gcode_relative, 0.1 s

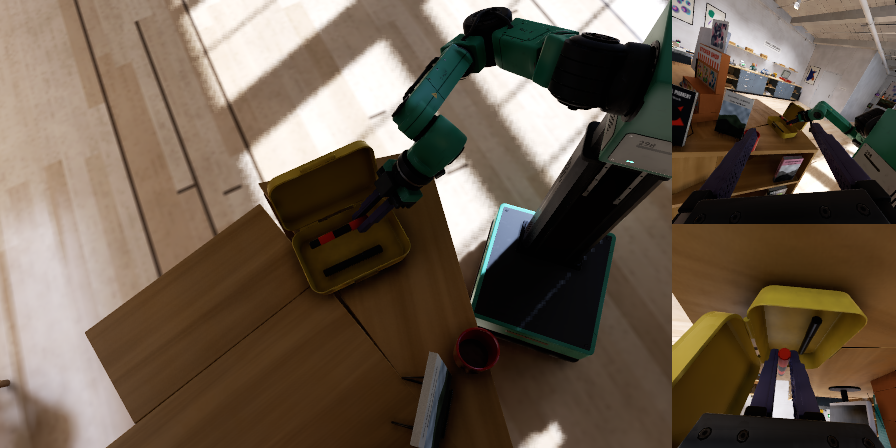R 317 -488 1041, 47 -48 -74, 71 70 0, 15. L 376 64 1260, 9 -99 -7, -89 -11 44, 80. Camera 653 -309 1923, -33 -23 -92, -35 93 -11

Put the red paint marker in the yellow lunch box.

T1 G91 G1 X0.2 Y0.1 Z-2.2 A0.0 B0.0 C0.0 S0.0
